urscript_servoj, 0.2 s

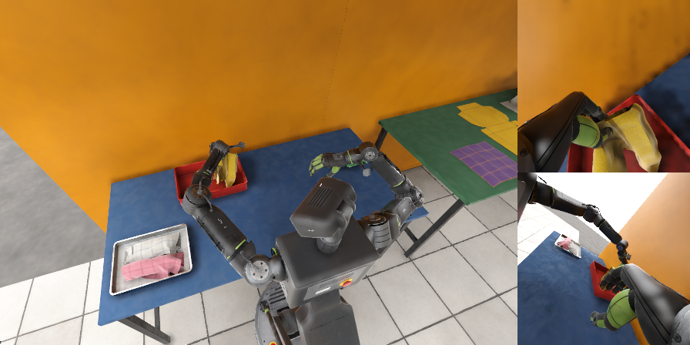R joints 48 66 -15 125 117 -68 -17, 359 -169 1085, 14 41 -90, 29 85 44, 52, tips 15 13 125, 21 81 125, 4 80 125, -13 81 122, -27 83 109. L joints 110 29 -115 66 82 -46 44, 706 199 1001, 16 0 -99, -99 3 -16, 0, tips 16 -36 124, 22 -49 125, 6 -47 126, -12 -47 122, -28 -49 109. Torso joints 350. Base. Camera -243 296 1909, 64 -20 -74, -31 -95 -2
servoj([0.8419, 1.1444, -0.2563, 2.1784, 2.0343, -1.1933, -0.2952]) # right
rq_move(116) # right
set_thumb([0.015, 0.013, 0.125]) # right
set_index([0.021, 0.081, 0.125]) # right
set_middle([0.004, 0.080, 0.125]) # right
set_ring([-0.013, 0.081, 0.122]) # right
set_little([-0.027, 0.083, 0.109]) # right
servoj([1.9246, 0.5017, -2.0082, 1.1450, 1.4264, -0.8114, 0.7643]) # left
rq_move(255) # left
set_thumb([0.016, -0.036, 0.124]) # left
set_index([0.022, -0.049, 0.125]) # left
set_middle([0.006, -0.047, 0.126]) # left
set_ring([-0.012, -0.047, 0.122]) # left
set_little([-0.028, -0.049, 0.109]) # left
set_torso([0.350])
set_base([0.000, 0.000, 0.0000])

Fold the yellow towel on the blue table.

servoj([1.8673, 0.4646, -2.0014, 1.0652, 1.4104, -0.7659, 0.7471]) # left
set_thumb([0.019, -0.071, 0.107]) # left
set_index([0.018, -0.028, 0.114]) # left
set_middle([0.005, -0.037, 0.120]) # left
set_base([0.000, 0.000, 0.0005])
